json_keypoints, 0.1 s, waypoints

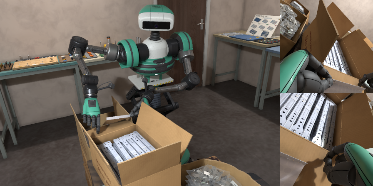R 452 -550 917, -9 -10 -99, 98 -19 -7, 0, tips 22 69 107, 21 81 125, 6 44 74, -10 41 66, -21 39 60. L 446 -361 923, 15 -97 -21, -98 -18 11, 0, tips 15 -43 124, 17 -52 126, 7 -45 63, -10 -43 56, -22 -42 51. Base. Camera 1391 -742 1483, -83 38 -40, 44 90 -5
{"right": {"points": [462.0, -538.1, 1035.7, 441.8, -547.9, 917.4, 461.4, -551.7, 916.0], "thumb": [22.0, 68.7, 106.6], "index": [21.0, 81.5, 125.2], "middle": [6.1, 43.7, 74.5], "ring": [-9.6, 40.6, 65.9], "little": [-21.4, 38.8, 59.9]}, "left": {"points": [428.5, -244.7, 948.3, 436.6, -362.4, 924.1, 456.2, -358.9, 921.9], "thumb": [15.5, -43.1, 123.8], "index": [16.8, -52.0, 125.5], "middle": [6.6, -44.8, 62.9], "ring": [-10.4, -42.8, 55.7], "little": [-22.1, -41.6, 50.7]}, "base": [0.0, 0.0, 0.000]}

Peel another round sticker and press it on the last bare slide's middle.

{"right": {"points": [447.6, -535.6, 1029.3, 448.1, -548.7, 909.6, 467.6, -552.5, 911.8], "thumb": [22.1, 69.4, 105.8], "index": [20.5, 81.3, 125.2], "middle": [6.1, 43.6, 74.5], "little": [-21.3, 39.0, 59.1]}, "left": {"points": [426.9, -245.7, 948.0, 436.1, -363.3, 923.8, 456.5, -359.3, 921.5], "thumb": [19.2, -67.3, 112.7], "index": [21.6, -26.4, 112.2], "ring": [-10.7, -42.2, 56.2], "little": [-21.3, -40.9, 52.4]}, "base": [0.1, -0.1, 0.000]}
